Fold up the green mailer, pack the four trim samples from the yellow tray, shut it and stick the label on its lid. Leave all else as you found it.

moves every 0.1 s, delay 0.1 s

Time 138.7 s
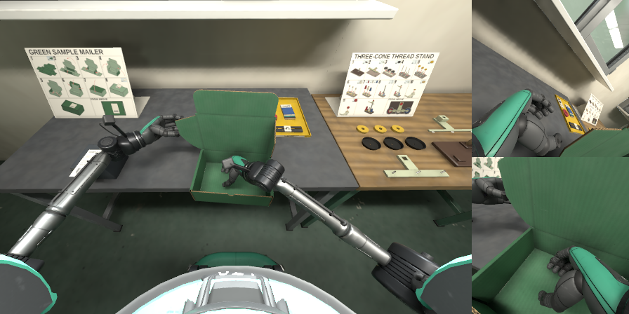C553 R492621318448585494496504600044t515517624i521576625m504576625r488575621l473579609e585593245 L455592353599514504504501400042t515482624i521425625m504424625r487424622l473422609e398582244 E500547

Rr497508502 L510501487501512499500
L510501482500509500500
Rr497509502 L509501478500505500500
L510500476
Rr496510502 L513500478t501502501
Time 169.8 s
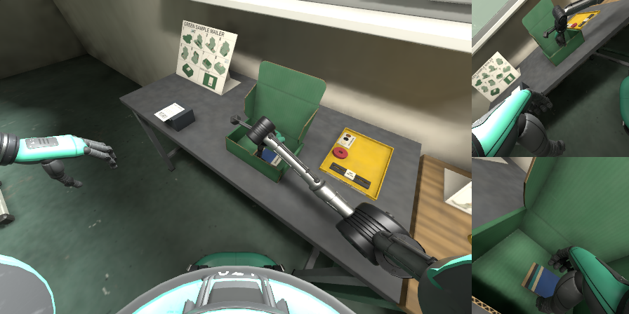C553 R531618347500600500562500579064t515508624i521586625m504586625r487586621l473588609e572588264 L411585300500600500429500430067t515494624i521412625m504412625r487411621l473409609e381558205 E500547

R500455496503499504500
R499452489505498506500
R497455481506497507500e511499496
R494470466507497508500e515506483
R495486454507497508500e519512471
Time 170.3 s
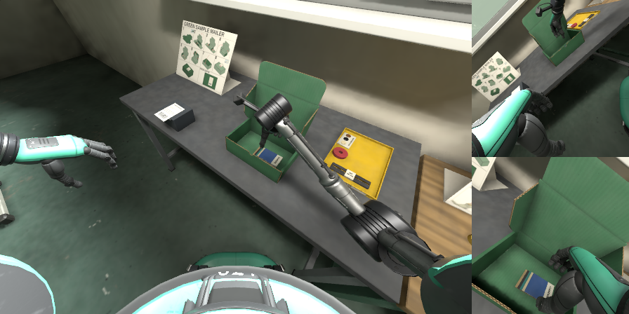C553 R530597342491599509559498580064t515508624i521586625m504586625r487586621l473588609e575587265 L411585300500600500429500430067t515494624i521412625m504412625r487411621l473409609e381558205 E500547

R507498449504498506500e524512463
R521501452t500503500i500497500m500497500r500497500l500496500
R534501459t500506500i500495500m500495500r500495500l500494500
R541502467i500495500r500495500l500495500
R548501481499500499500t500505500i500495500m500495500r500495500l500495500
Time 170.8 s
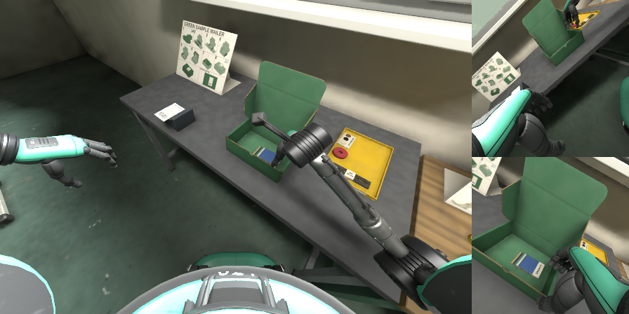C553 R538595320484598514558498582056t515511624i521583625m504582625r487582621l473583609e588591248 L411584300500600500429500430067t515494624i521412625m504412625r487411621l473409609e381558206 E500547

R552501494t500504500i500495500m500495500r500496500e537482468
R554501501498501498500t500501500i500499500m500500501r500497500e534480472
R555501501498502498500t500509499i500495500m500498500e530479472
R555500497498502498500t500501500i500498500
R554500494498502497500t500505500i500497500
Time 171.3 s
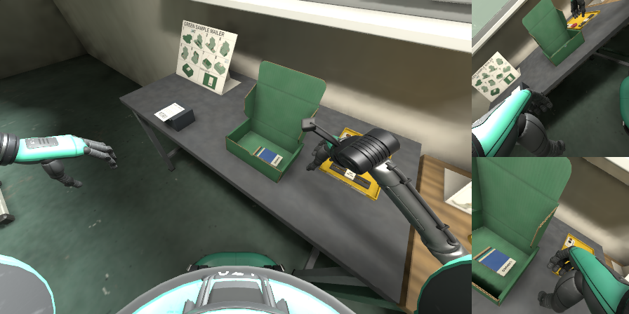C553 R564595317486598512559499581044t515519624i521577625m504578625r487578622l473579609e605583231 L411584300500600500429500430067t515494624i521412625m504412625r487411621l473409609e381557205 E500547

R553502494497502496500t500498501i500501500
R553504498496503496500
R552506506496504495500i500501500
R551507514495505494500
R547507517495504494500e509489510
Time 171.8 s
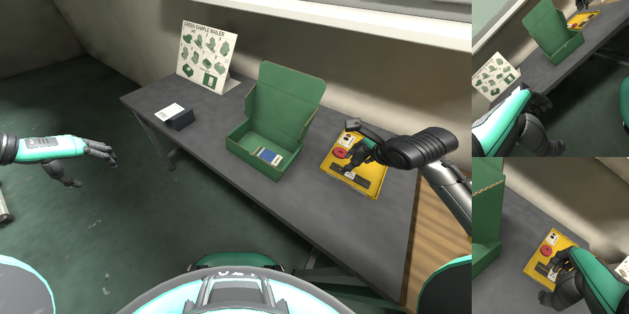C553 R591597316492600506562500578045t515517625i521577625m504577625r487578622l473579609e612575218 L411584300500600500429500430067t515494624i521412625m504412625r487411621l473409609e381558206 E500547

R541507516496504494500e509489511
R532505512497503495500
R522504509498502497500
R512501505499501498500
hold
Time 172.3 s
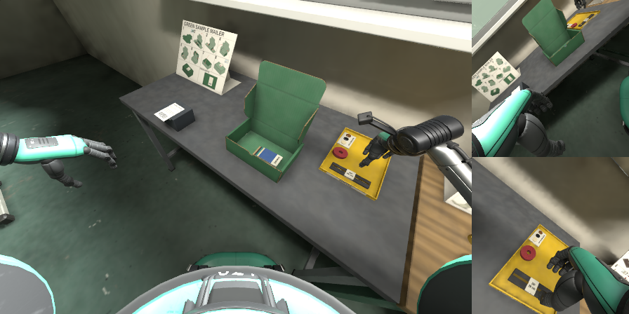C553 R608600322500600500566500575045t515517625i521577625m504577625r487578622l473579609e616571223 L411584300500600500429500430067t515494624i521412625m504412625r487411621l473409609e381558205 E500547

hold
hold
hold
R500508499
R499517499
R499527499
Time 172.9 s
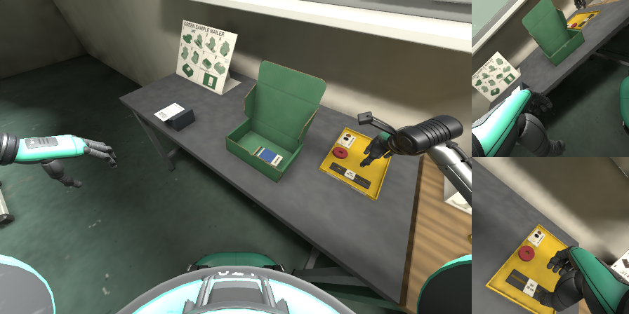C553 R609601322501600500566500575045t515517625i521577625m504577625r487578622l473579609e616571223 L411584300500600500429500430067t515494624i521412625m504412625r487411621l473409609e381557205 E500547

R499531500500500501500
R499532500
R500529500
R500523500
R500517500e498502498
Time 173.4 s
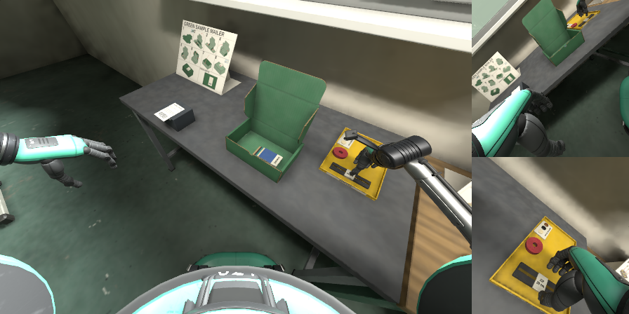C553 R608615322500600500566500575045t515517625i521577625m504577625r487578622l473579609e613575220 L411584300500600500429500430067t515494624i521412625m504412625r487411621l473409609e381558205 E500547

R500509500e500500499
Re500499500
hold
hold
hold
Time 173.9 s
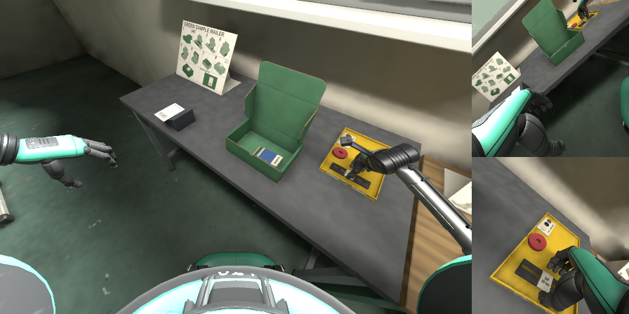C553 R608620322500600500566500575045t515517625i521577625m504577625r487578622l473579609e612576220 L411585300500600500429500430067t515494624i521412625m504412625r487411621l473409609e381558206 E500547

R500501500
R500503500
R500506500
R500506499
R500506500
